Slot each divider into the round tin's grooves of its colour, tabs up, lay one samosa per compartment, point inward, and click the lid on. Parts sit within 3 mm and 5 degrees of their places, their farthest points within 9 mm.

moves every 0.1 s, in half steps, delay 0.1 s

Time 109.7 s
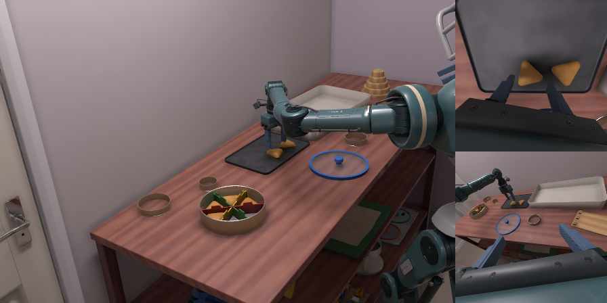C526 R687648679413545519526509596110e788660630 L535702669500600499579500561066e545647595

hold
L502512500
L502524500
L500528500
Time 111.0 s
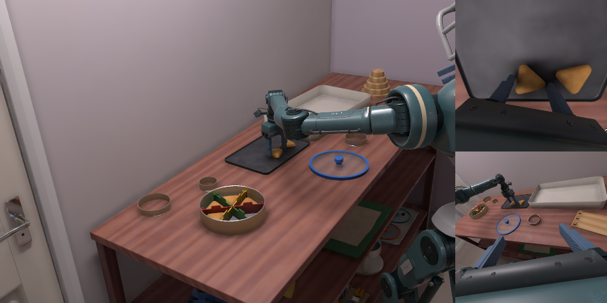C526 R687648679413545519526509596110e788660630 L536710669500600500579500561063e545650595

L500500500500500500497
hold
L500500500500500500497
hold
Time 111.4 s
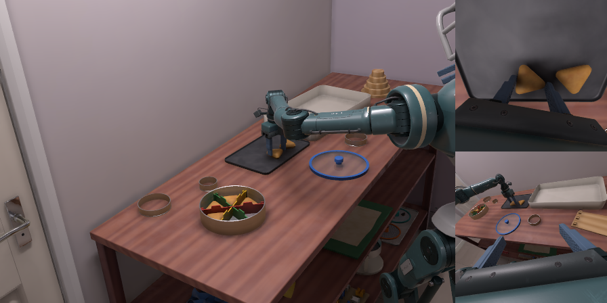C526 R687648679413545519526509596110e788660630 L536710669500600500579500561059e545650595

hold
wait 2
L500480500
L500456498
L496428490502498500500
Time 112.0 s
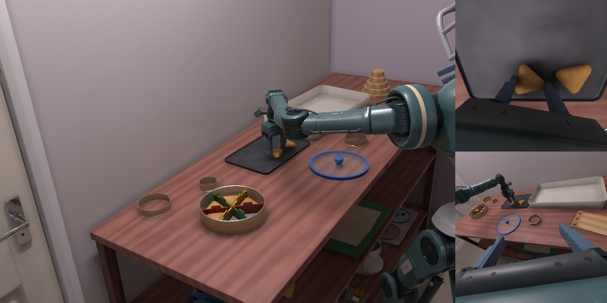C526 R687648679413545519526509596110e788660630 L536709669500600499579500561056e545649595

L492416475500494500500
L479432445500486500500
L468462418500478500500
L462486401500474500500
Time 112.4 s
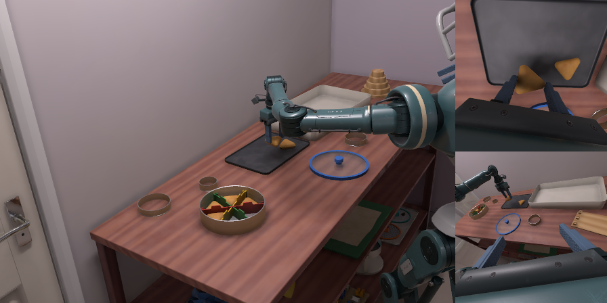C526 R687648679413545519526509596110e788660630 L534694663500600500576500564056e542644589

L461496399500474500500
L461500399500474500500
L463500397500474498500
L463500397500474498500
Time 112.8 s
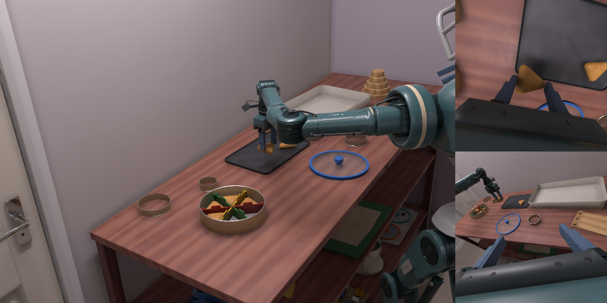C526 R687648679413545519526509596110e788660630 L526692642499600500563500578056e539640568

L463502397500474500500
L461500397498474500500e515474417
L461500397498474500500e520478422
L461500399500474500500
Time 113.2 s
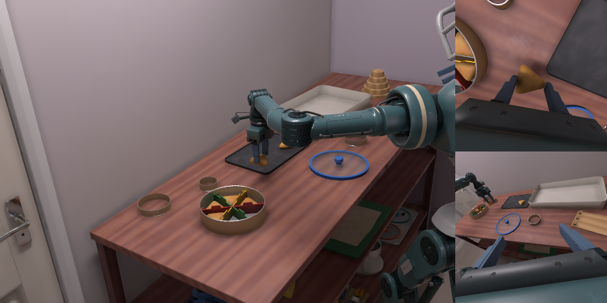C526 R687648679413545519526509596110e788660630 L518692621500600500547500588056e541634549

L463500399500474500500
L463500399500474500500
L463500397500474500500
L463498397500474500500e530488447
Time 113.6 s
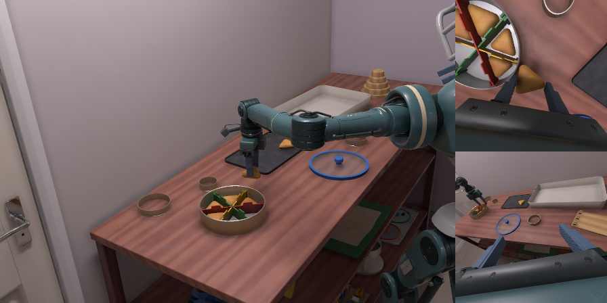C526 R687648679413545519526509596110e788660631 L510692599500600500529500596056e546628534

L461498399498474500500e529492453
L463500399498474498500e528492459
L463500397500474500500e526492463
L463500399500474500500e525494468
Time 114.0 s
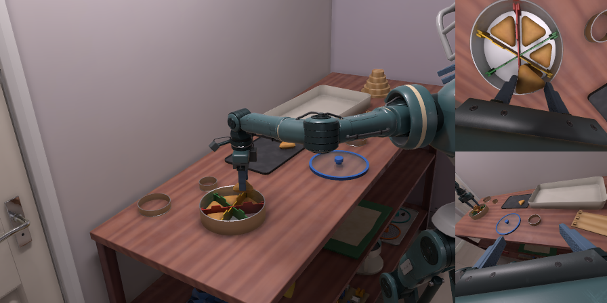C526 R687648679413545519526509596110e788660630 L502692578500600500510500600056e552626524

L465502406500476500500e519496477
L475514433498482500500e510504486
L486524462498490500500e503504495
L494518487e500502500
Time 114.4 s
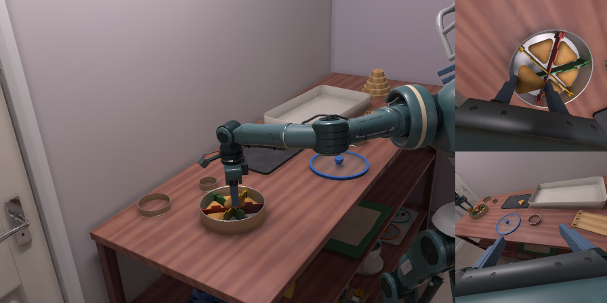C526 R687648679413545519526509596110e788660630 L495693559500600500493500600056e556626518

hold
L500500500
hold
hold
L500514500
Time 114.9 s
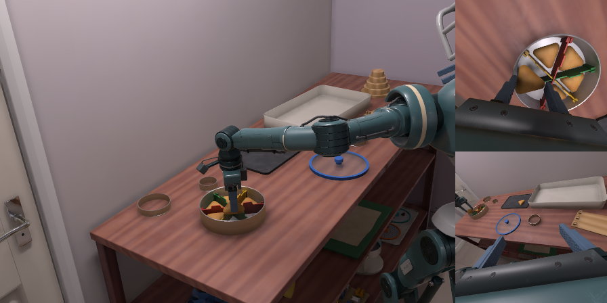C526 R687648679413545519526509596110e788660630 L494696557500600500492500600056e556626518

L500528500
L500538502
L500540500
L500540500
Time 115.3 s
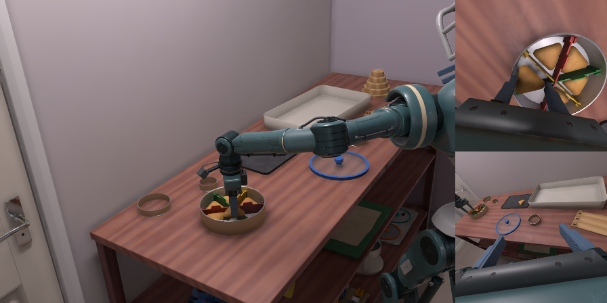C526 R687648679413545519526509596110e788660630 L494701557500600500492500600056e556627519

L500536500
L500530502
L500520502
L501510504
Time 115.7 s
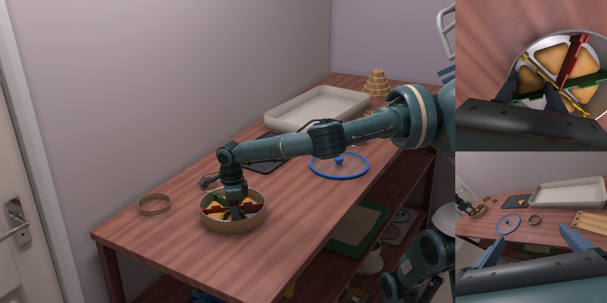C526 R687648679413545519526509596110e788660630 L494708557500600500492500600056e554629520

L499502506
hold
L499500504
L499500504502500500497
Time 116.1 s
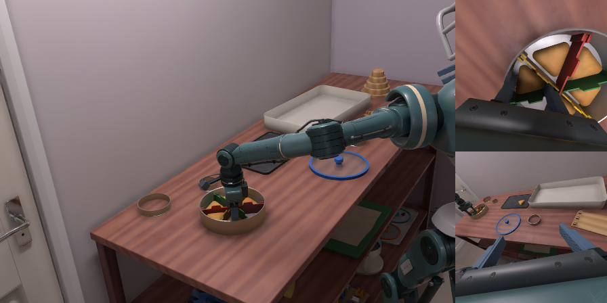C526 R687648679413545519526509596110e788660630 L494710558500600499491501600056e554629521

L500500502502500500496e500508498
L500500502500500502509e501508496
L500500502500500502497
L500500500500500500500
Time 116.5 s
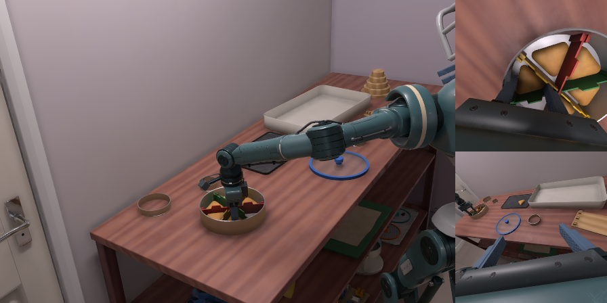C526 R687648679413545519526509596110e788660630 L494710558500600500491500600053e554630521

hold
L500500500500500500496
L500500500500500500509
hold
L500500500500500500497
L500500500500500500510
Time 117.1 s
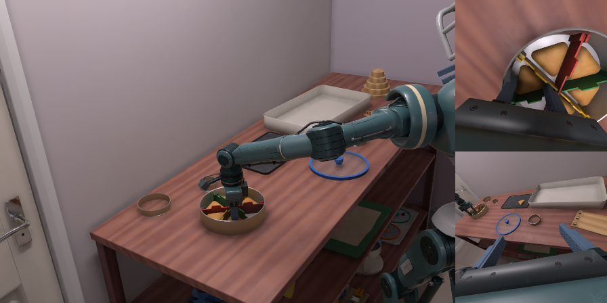C526 R687648679413545519526509596110e788660630 L494710558500600500491500600053e554630520

L500500500500500500503
L500500500
L500498500
L500492498
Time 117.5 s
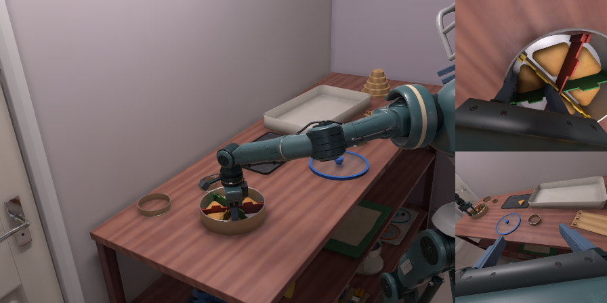C526 R687648679413545519526509596110e788660630 L494709558500600500491500600056e554630520

L501484496
L501482496500500500497
L500488498
L500492500500500500497
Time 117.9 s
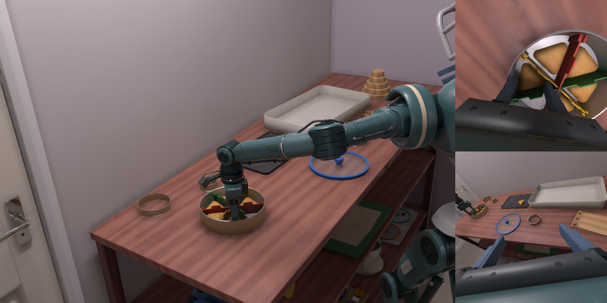C526 R687648679413545519526509596110e788660630 L494707557500600500492500600054e555629520

L500490500
L500488498
hold
hold
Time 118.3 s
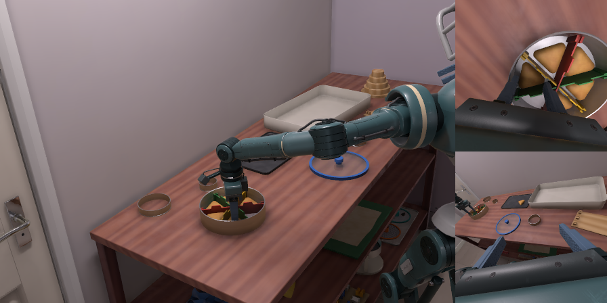C526 R687648679413545519526509596110e788660630 L494705557500600500492500600051e555628519

hold
L500478500
L503458506500500500515
L513450532500506500500
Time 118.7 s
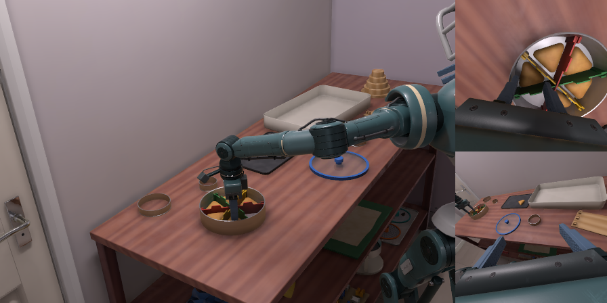C526 R687648679413545519526509596110e788660630 L494702557500600500492500600051e555628519

L524456561500514500500e499494504
L534474586500520500500
L538490599500524500500
L542500607500526498500
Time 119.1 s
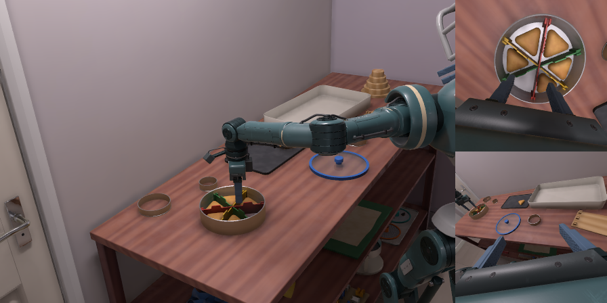C526 R687648679413545519526509596110e788660630 L499694571499600500502500600066e555626520

L542502607500524498500
L541502605500524500500e471520543
L541502605502524500500
L542502607502524500500
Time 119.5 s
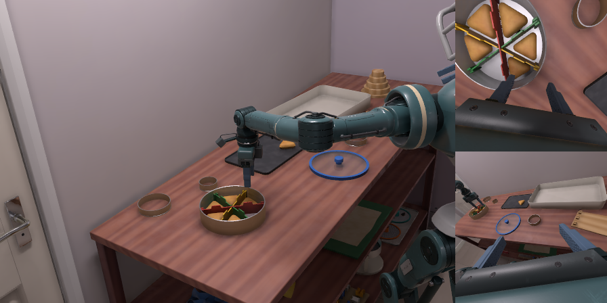C526 R687648679413545519526509596110e788660630 L508694593500600500521500598066e549627529

L543502604500524500500
L541502605500524500500
L541502605500524500500
L542502607500524500500
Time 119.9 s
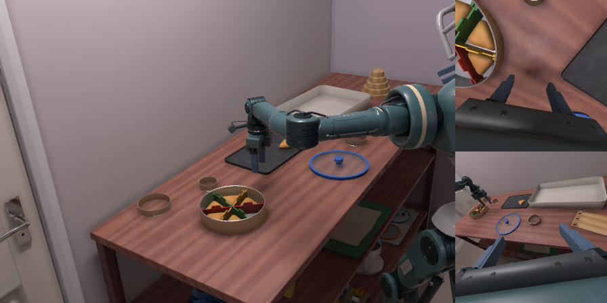C526 R687648679413545519526509596110e788660630 L517695615500600500537500593066e543632542

L541500605500524500500
L543500604502524500500
L541502605502524500500
L541502605500524500500
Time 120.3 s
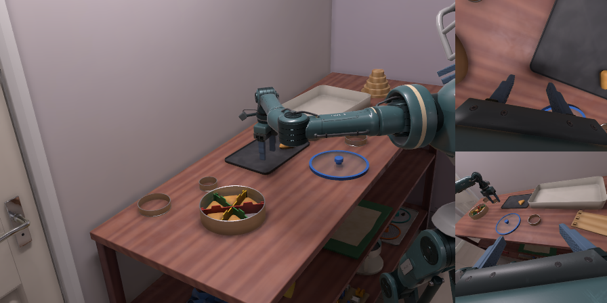C526 R687648679413545519526509596110e788660630 L526695637500600500553500585066e539638560

L543502604500524500500
L543500604500526500500
L541500605500526500500e523514602
L541502605500524500500e530508600
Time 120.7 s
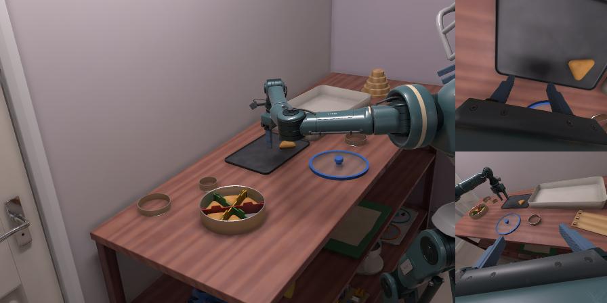C526 R687648679413545519526509596110e788660630 L535695659500600500568500573066e540644581

L541502603500524502500e538506599
L540508597502522502500e542502595
L534516586502520500500e544502584
L523528557500514500500e536508557
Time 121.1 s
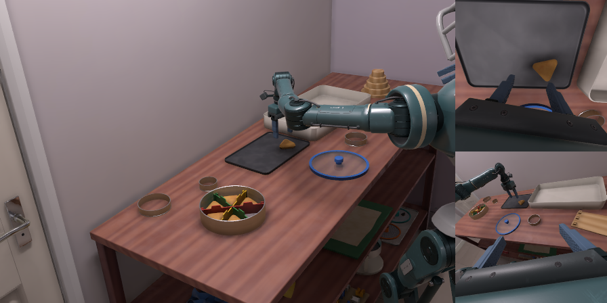C526 R687648679413545519526509596110e788660630 L544697680500600500579500561066e548645603

L510536527e520516525
L501526508
hold
hold
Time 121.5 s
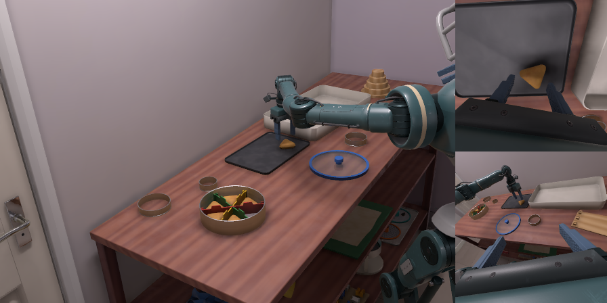C526 R687648679413545519526509596110e788660630 L546702685500600499582500558066e553647611

hold
hold
L500512500500502500500
L498524500
L498530500500502500500
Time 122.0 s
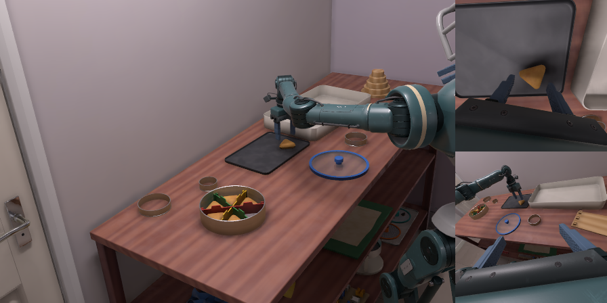C526 R687648679413545519526509596110e788660630 L546703686500600500582500557066e553647611

L498528500
L500524500
L500522500
L500514500
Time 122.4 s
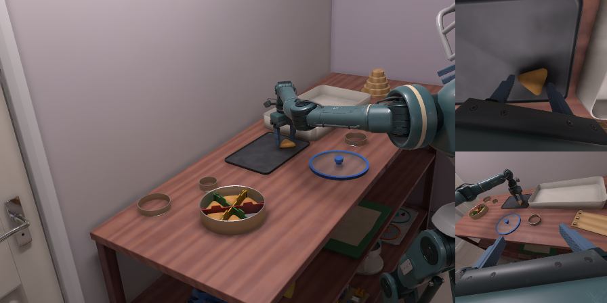C526 R687648679413545519526509596110e788660630 L546708686500600500583500556066e554650611

hold
hold
L500500500500500500497
hold
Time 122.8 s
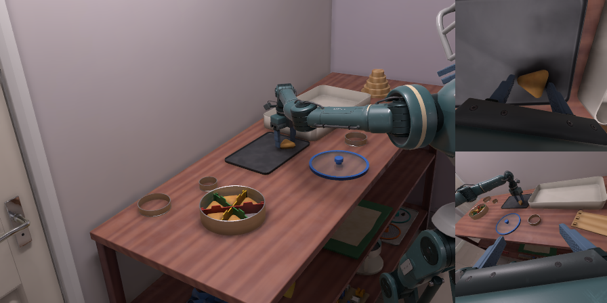C526 R687648679413545519526509596110e788660630 L546710686500600500583500557066e554650611

L500500500500500500497
hold
L500498500500500500497
hold
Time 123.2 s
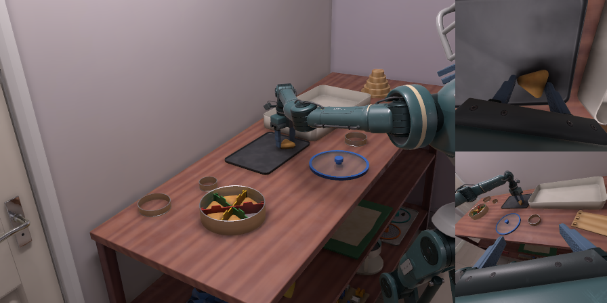C526 R687648679413545519526509596110e788660630 L546710686500600500583500556060e554650611

L500500500500500500497
hold
hold
hold
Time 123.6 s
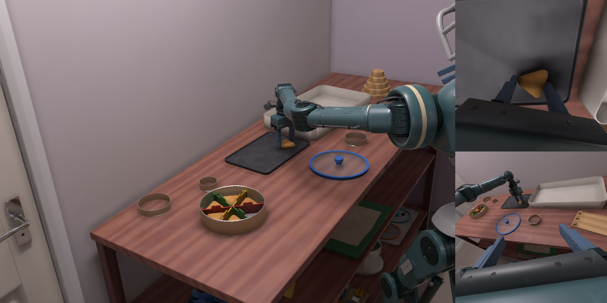C526 R687648679413545519526509596110e788660630 L546710686500600500583500557055e554650611

L500478500
L500452498500502500500
L496424487502504500500
L491414467500508500500
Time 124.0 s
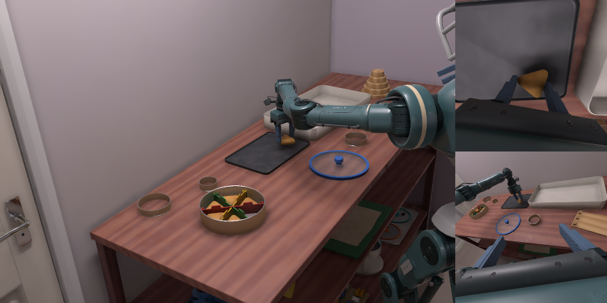C526 R687648679413545519526509596110e788660630 L546704685500600500583500556054e554648611

L479436434500516500500
L469468408500522500500
L462492393500526500500
L464500390500526498500
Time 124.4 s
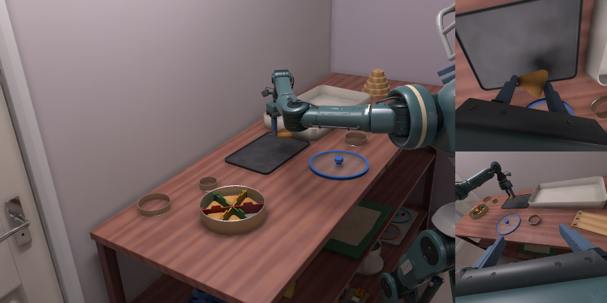C526 R687648679413545519526509596110e788660630 L541692670499600501589500545054e546644598

L466502392498526498500
L464502392498528500500
L464500390498528500500
L464500390500526500500
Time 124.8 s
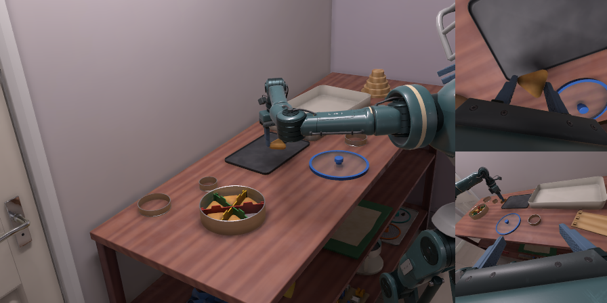C526 R687648679413545519526509596110e788660630 L533693648499600500596500526054e539641575

L464500392500526500500
L464500392498526500500
L464500392498526498500
L466500390500526498500e524474409
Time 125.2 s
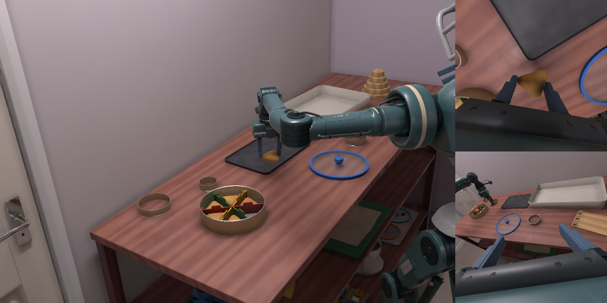C526 R687648679413545519526509596110e788660630 L526693625499600500600501508054e540636553

L464500390500528500500e530478410
L464500392500528500500
L464500392498526500500
L466500392498526500500
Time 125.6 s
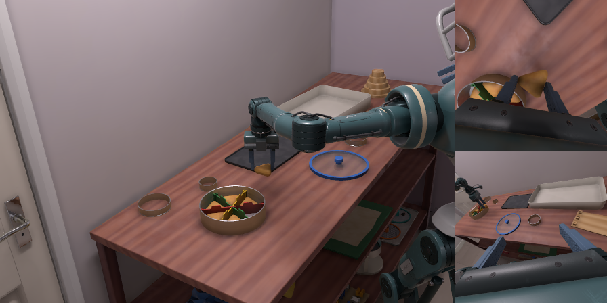C526 R687648679413545519526509596110e788660630 L518693602500600501599500488054e546630535

L464500390498528500500
L464500392500528500500e539494443
L464500390498526500500e540498447
L469502398498524500500e535500456
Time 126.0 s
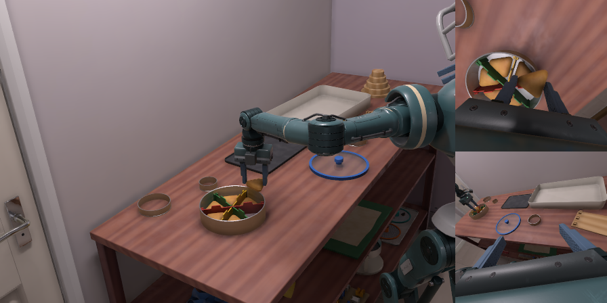C526 R687648679413545519526509596110e788660630 L511693579500600501595500469054e554626521

L476512425498518500500e522498474
L485522458500512500500
L493520483
hold
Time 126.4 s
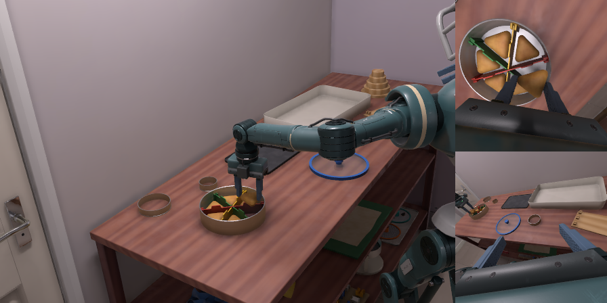C526 R687648679413545519526509596110e788660630 L506696566500600500591500458054e559626515

hold
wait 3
L500500502
hold
hold
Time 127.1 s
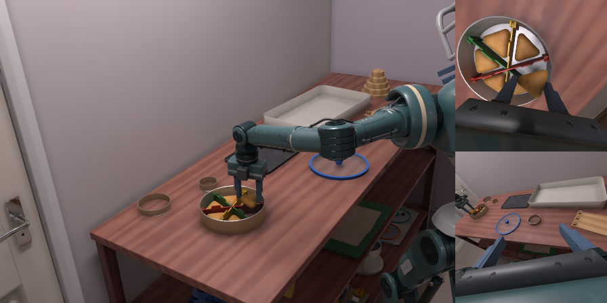C526 R687648679413545519526509596110e788660630 L506696566500600500591500458054e559627515

hold
L502512500
L502526500500502500500
L502536500
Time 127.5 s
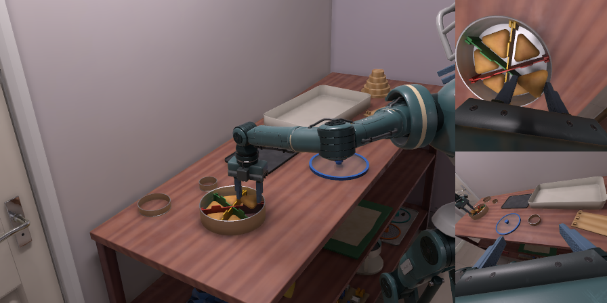C526 R687648679413545519526509596110e788660630 L506698566500600500591500458054e559627515

L500540498
L500540498
L500534500
L500526502
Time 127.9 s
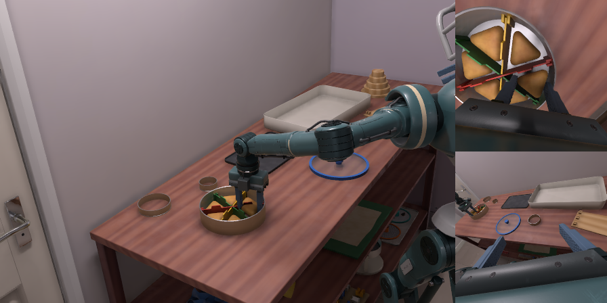C526 R687648679413545519526509596110e788660630 L506706565500600500590500457054e558628516

L498520502e496510503
L496510501
L494502503
L494500503
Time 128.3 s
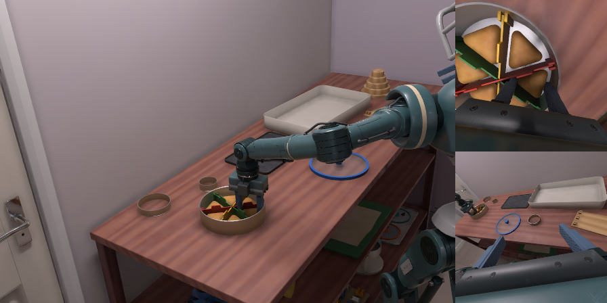C526 R687648679413545519526509596110e788660630 L506709566500600500590500457054e557629517

hold
hold
L500500500
L500500500500500500503
L502500500
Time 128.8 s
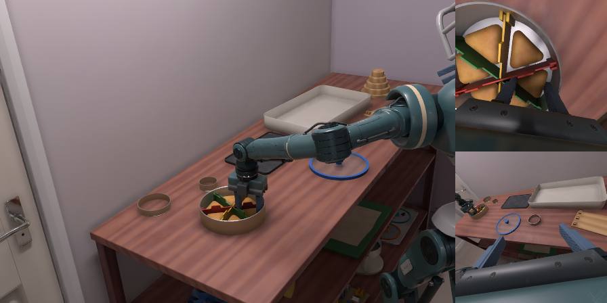C526 R687648679413545519526509596110e788660630 L506709566500600500590500457055e557630517

hold
L502498500
L504494499
L504488499
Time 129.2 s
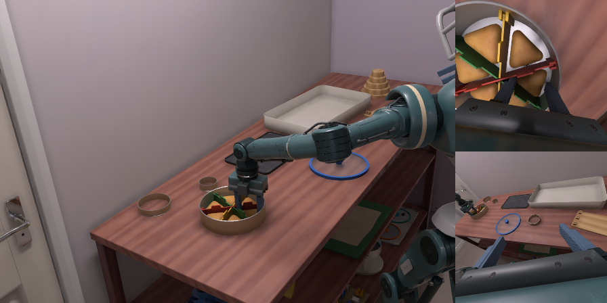C526 R687648679413545519526509596110e788660630 L506709566500600500591500457057e557629517

L504484499500500500497
L502486500
L502488500
L502488498500500500497
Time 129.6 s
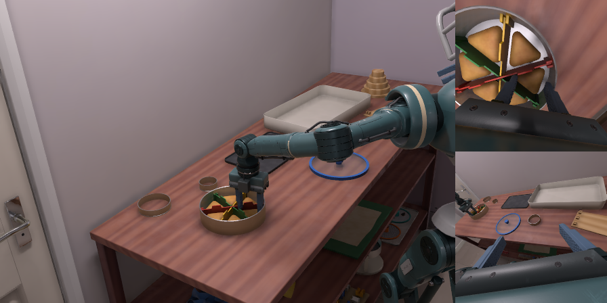C526 R687648679413545519526509596110e788660630 L506706566500600500590500457054e558628516

L500488498
L500492500
hold
hold
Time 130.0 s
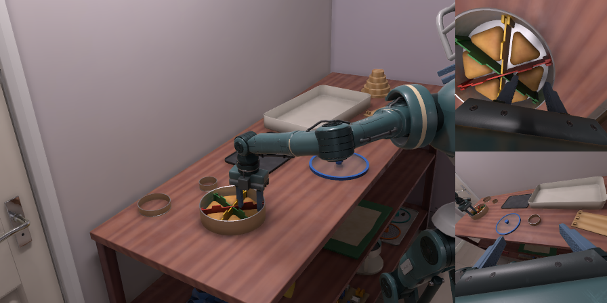C526 R687648679413545519526509596110e788660630 L507704565500600500590500457051e558628515

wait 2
L500478500
L501458504502498500497
L503450520506490501500e507498493
L506456539512482502500e507502493
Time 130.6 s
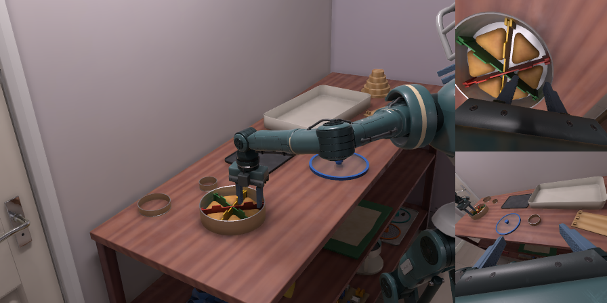C526 R687648679413545519526509596110e788660630 L507700566500600500591500458050e559627515

L509474557519474503497e503508495
L511490565521470505500e500512498
L511500569521468505497
L511502567521468505500
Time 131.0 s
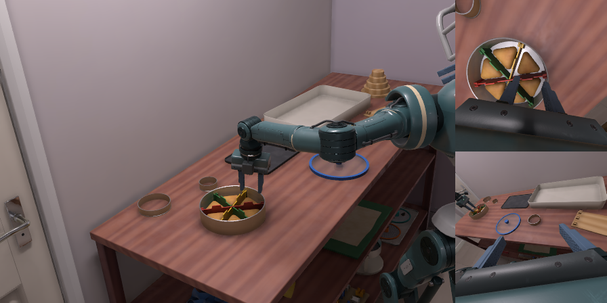C526 R687648679413545519526509596110e788660631 L508694576496599512596506474045e560628514

L511500565521468505497
L511500565523468504500
L509500567523468506497
L509500567521468507500e493510505
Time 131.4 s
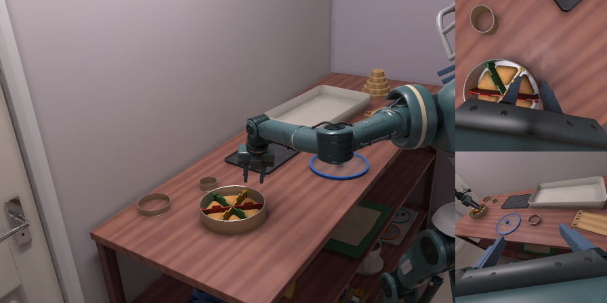C526 R687648679413545519526509596110e788660630 L511694590489596525599512499039e559629515

L511498565521468505497
L511498565523468504500
L508500563521468505497
L508500563521468505500
